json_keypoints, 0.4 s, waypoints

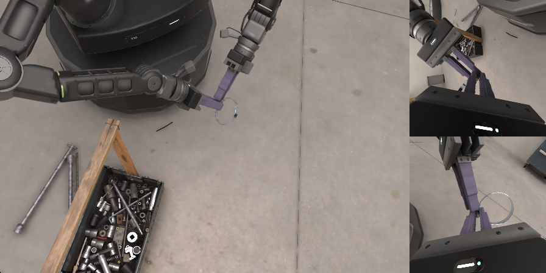R 447 58 260, 35 71 -61, 87 0 50, 13. L 431 79 271, 35 -71 -61, -15 60 -78, 12. Camera 794 -324 1178, -27 29 -92, 54 84 11
{"right": {"points": [404.7, -26.7, 332.9, 432.9, 58.4, 251.4, 461.5, 58.4, 267.9]}, "left": {"points": [388.2, 163.6, 344.7, 428.2, 88.1, 259.0, 433.0, 69.0, 283.9]}}

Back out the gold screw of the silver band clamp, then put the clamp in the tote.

{"right": {"points": [404.5, -26.8, 333.0, 438.3, 58.3, 254.9, 455.7, 58.3, 264.9]}, "left": {"points": [389.3, 168.0, 340.4, 440.4, 94.2, 259.2, 423.4, 72.3, 274.6]}}
